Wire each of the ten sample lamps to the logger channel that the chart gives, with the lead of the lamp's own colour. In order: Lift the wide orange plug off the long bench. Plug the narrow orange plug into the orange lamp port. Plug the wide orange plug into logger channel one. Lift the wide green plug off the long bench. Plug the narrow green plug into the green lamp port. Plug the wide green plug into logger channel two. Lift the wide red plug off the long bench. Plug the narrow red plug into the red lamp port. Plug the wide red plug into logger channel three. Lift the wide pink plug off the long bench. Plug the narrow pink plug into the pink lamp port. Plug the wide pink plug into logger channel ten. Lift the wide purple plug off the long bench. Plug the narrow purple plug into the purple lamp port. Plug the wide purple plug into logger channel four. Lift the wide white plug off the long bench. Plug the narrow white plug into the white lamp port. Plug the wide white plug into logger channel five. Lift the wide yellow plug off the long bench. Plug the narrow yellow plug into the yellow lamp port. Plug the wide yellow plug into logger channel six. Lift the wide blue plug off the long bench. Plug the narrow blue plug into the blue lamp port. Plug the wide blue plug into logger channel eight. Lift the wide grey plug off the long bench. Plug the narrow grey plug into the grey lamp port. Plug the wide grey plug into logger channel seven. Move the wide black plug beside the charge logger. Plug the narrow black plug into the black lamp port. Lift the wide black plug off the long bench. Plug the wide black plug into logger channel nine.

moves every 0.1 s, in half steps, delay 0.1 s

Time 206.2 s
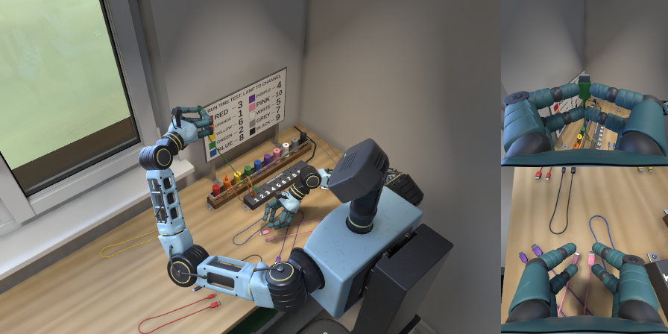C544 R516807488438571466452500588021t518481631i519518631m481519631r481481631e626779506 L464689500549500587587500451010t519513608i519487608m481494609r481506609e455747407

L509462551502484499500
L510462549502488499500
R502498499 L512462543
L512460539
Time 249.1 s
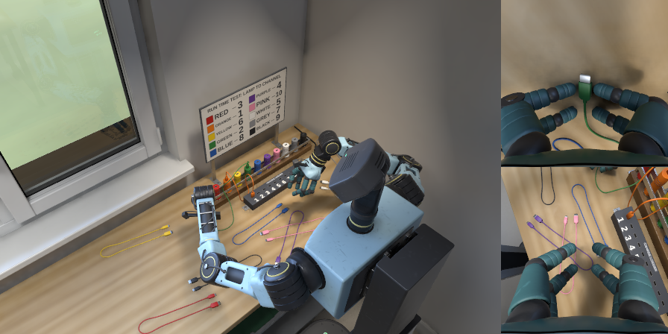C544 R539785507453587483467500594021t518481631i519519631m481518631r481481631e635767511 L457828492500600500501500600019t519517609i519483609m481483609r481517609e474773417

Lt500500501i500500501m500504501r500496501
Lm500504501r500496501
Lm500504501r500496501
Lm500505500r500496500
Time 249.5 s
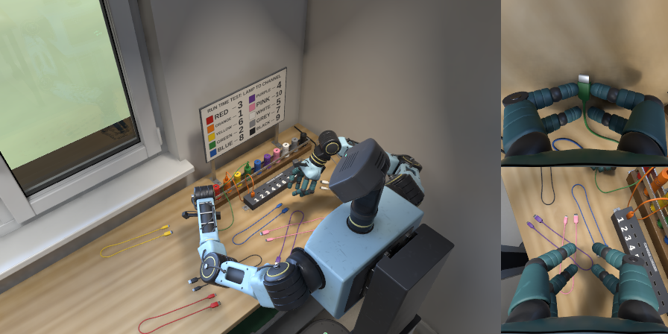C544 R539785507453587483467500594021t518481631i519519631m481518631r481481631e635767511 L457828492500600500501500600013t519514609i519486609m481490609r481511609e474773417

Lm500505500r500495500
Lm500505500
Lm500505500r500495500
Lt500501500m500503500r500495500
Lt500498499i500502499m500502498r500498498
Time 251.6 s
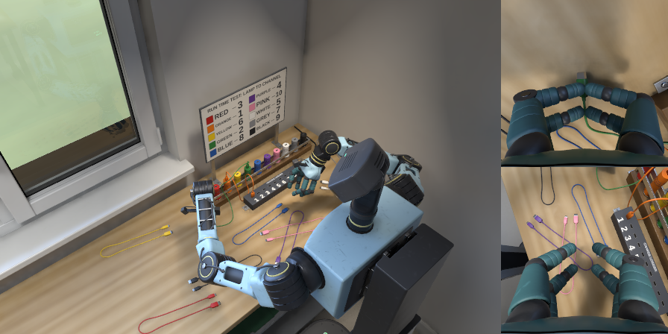C544 R539785507453587483467500594021t518481631i519519631m481518631r481481631e635767511 L457821492500600500501500600000t519507609i519493609m481492610r481509609e472772417

Lt500499500i500501500m500498500r500501500
L501496497t500512499i500488499m500488499r500511500
L501494497m500487499r500512500
L501486497m500490499r500509500
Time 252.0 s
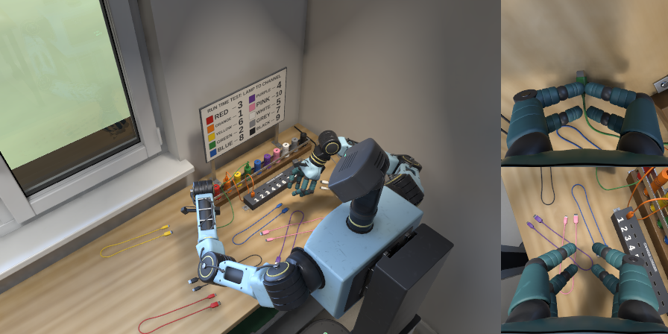C544 R539785508453587483467500594021t518481631i519519631m481518631r481481631e635767511 L457821492500600500501500600005t519511610i519490610m481487609r481513609e472772417

L501480497i500495499m500497500r500503500
L502474499
L502474499r500499500
L502476499
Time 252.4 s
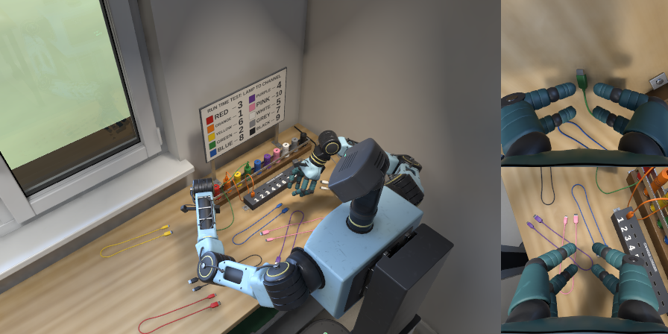C544 R539785507453587483467500594021t518481631i519519631m481518631r481481631e635767511 L457818492500600500501500600020t519518609i519482609m481481609r481519609e472771417

L499480498
hold
hold
hold
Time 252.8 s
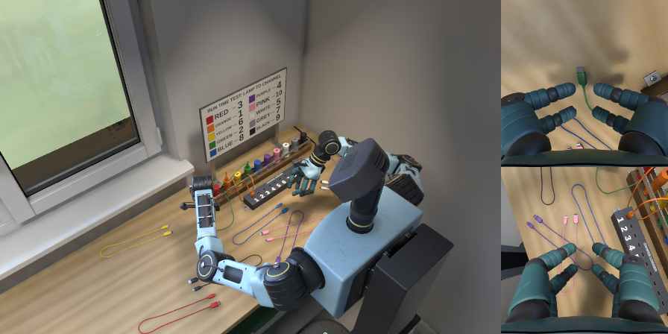C544 R539785508453587483467500594021t518481631i519519631m481518631r481481631e635767511 L457815493500600500501500600020t519518609i519482609m481482609r481518609e472770417

L501498497
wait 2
L504508498500498500500
L505518497500494500500e519516507
L508536498500488500500e533530509
L510548498500484500500e543540511
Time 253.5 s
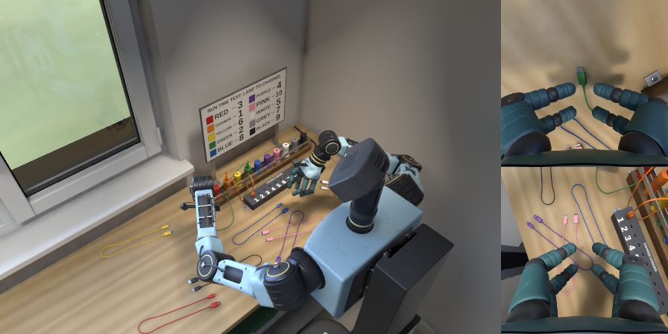C544 R539785507453587483467500594021t518481631i519519631m481518631r481481631e635767511 L457816493500600500500500600020t519518609i519482609m481482609r481518609e472771418

L510552498500486500500e538534506
L507546497e527524505
L503538496
L501530497501498502500
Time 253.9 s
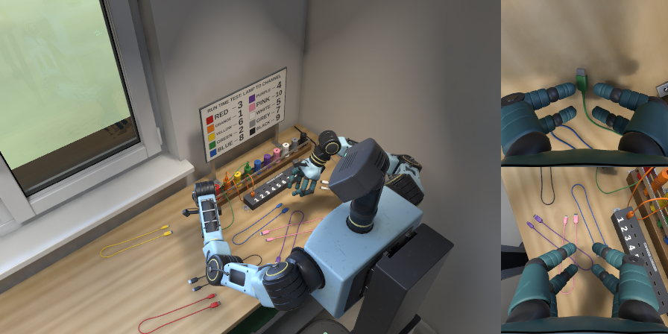C544 R539785508453587483467500594021t518481631i519519631m481518631r481481631e635767511 L459824493500600500492500600020t519518609i519482609m481482609r481518609e478776419

L501524497
L501516497
hold
hold
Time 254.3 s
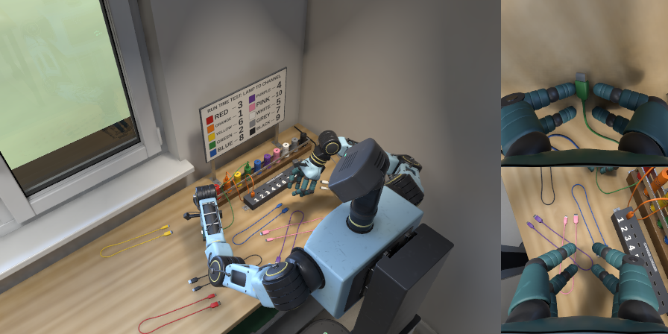C544 R539785507453587483467500594021t518481631i519519631m481518631r481481631e635767511 L459828493500600500492500600020t519518609i519482609m481482609r481518609e479777419

hold
Lt500495500i500505500m500504500r500495500
hold
Lm500504501
Lt500500501i500499501m500504501r500496501
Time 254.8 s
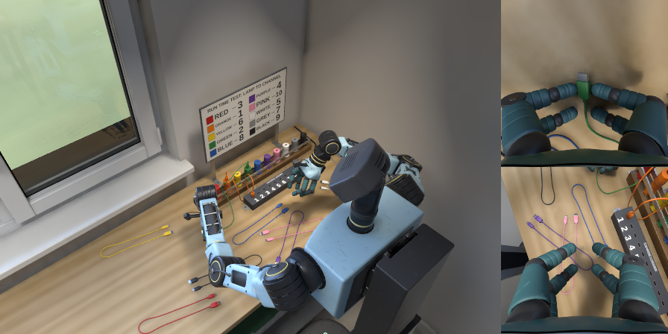C544 R539785507453587483467500594021t518481631i519519631m481518631r481481631e635767511 L459828493500600500492500600014t519514608i519485608m481484608r481515608e479777419

Lm500504501r500496501
Lm500504501r500496501
Lm500504501r500496501
Lm500504501r500496501
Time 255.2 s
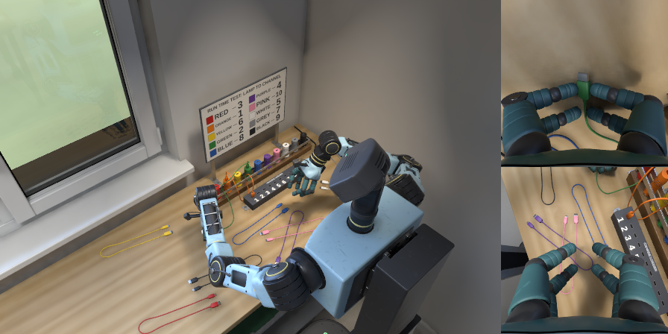C544 R539785507453587483467500594021t518481631i519519631m481518631r481481631e635767511 L459828493500600500492500600013t519514609i519485609m481489608r481510608e479777419

Lm500504501r500496501
Lm500504501r500496501
Lm500505500r500495500
Lt500499499i500501499m500501499r500499499
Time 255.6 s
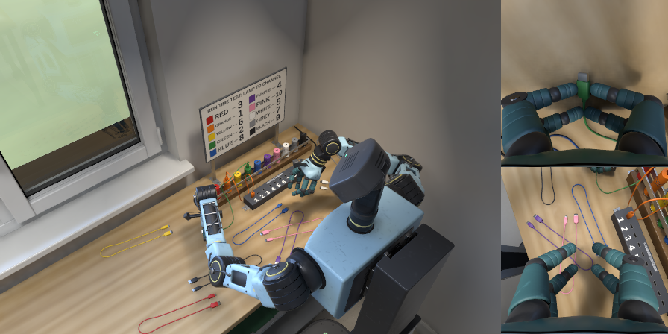C544 R539785507453587483467500594021t518481631i519519631m481518631r481481631e635767511 L459828493500600500492500600014t519514609i519484609m481492609r481507609e479777419

Lt500497498i500504498m500504497r500496497
Li500505497
L498502496
L498496496
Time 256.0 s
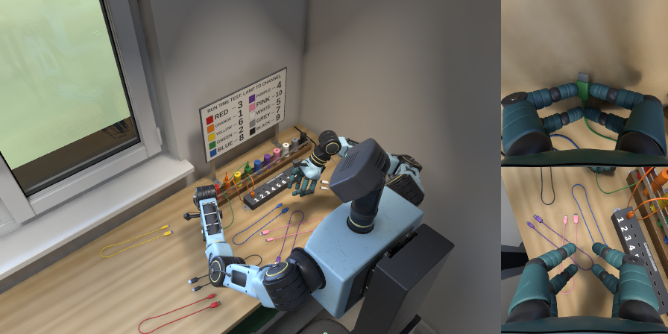C544 R539785507453587483467500594021t518481631i519519631m481518631r481481631e635767511 L459828493500600500492500600012t519513608i519485608m481492608r481507608e479777419

L499484498
L499468498
L501460497
L501462497t500499500
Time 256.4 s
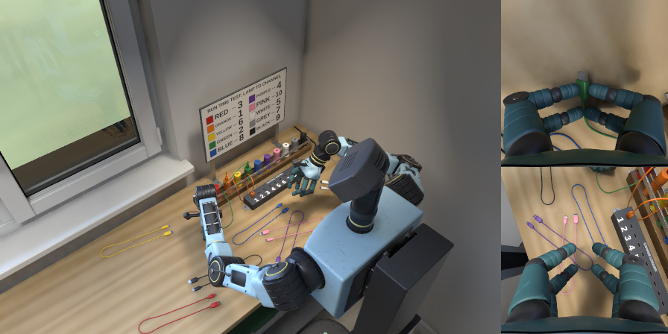C544 R539785508453587483467500594021t518481631i519519631m481518631r481481631e635767511 L459826493500600500492500600008t519512608i519488607m481492609r481507609e479777419

L501472497t500499500i500501500m500505497r500495497
Lt500497502i500502503m500500501r500501500
Lm500499500r500501500
Lt500496501i500503502
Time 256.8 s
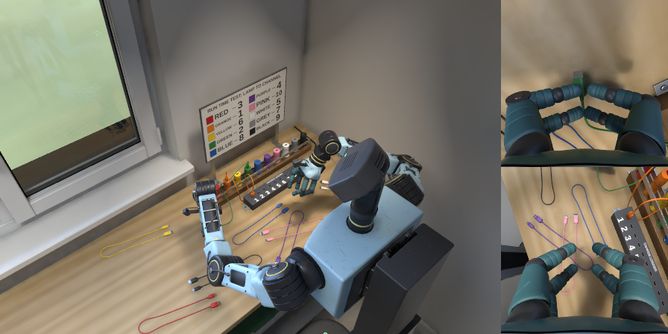C544 R539785507453587483467500594021t518481631i519519631m481518631r481481631e635767511 L459821493500600500492500600005t519510608i519489607m481492609r481507609e478776419

Lt500495500i500504501
Lt500495500i500505500m500501500
Lt500495500i500505500m500501500
Lt500495500i500505500
